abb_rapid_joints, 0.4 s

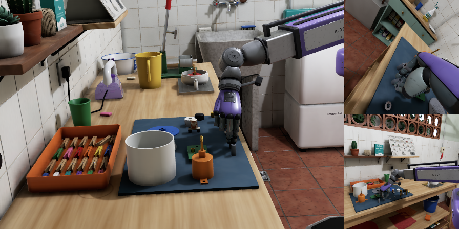R joints 13 79 73 35 -63 -79, 650 -36 41, 7 -6 -100, 61 79 0, 6, tips 15 36 122, 24 57 122, 7 56 123, -8 30 72, -17 30 63. Torso joints 687. Base. Camera 1371 894 513, -47 -82 -32, -86 51 -6
MoveAbsJ [13.0,79.2,73.0,35.5,-62.8,-79.2], vmax, fine, tool0;
g_MoveTo 5.7;
Set_thumb [15.3,35.9,122.1];
Set_index [23.5,57.1,121.7];
Set_middle [6.5,56.1,123.4];
Set_ring [-7.9,29.7,71.6];
Set_little [-16.9,30.3,62.8];
Set_torso [686.6];
Set_base [0.0,0.0,0.0];

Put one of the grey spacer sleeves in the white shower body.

MoveAbsJ [13.1,81.2,68.9,35.0,-64.5,-78.1], vmax, fine, tool0;
g_MoveTo 0.0;
Set_thumb [15.3,44.9,119.1];
Set_index [23.2,54.4,120.8];
Set_middle [5.5,50.1,121.4];
Set_ring [-7.8,28.1,65.5];
Set_little [-15.8,30.5,58.8];
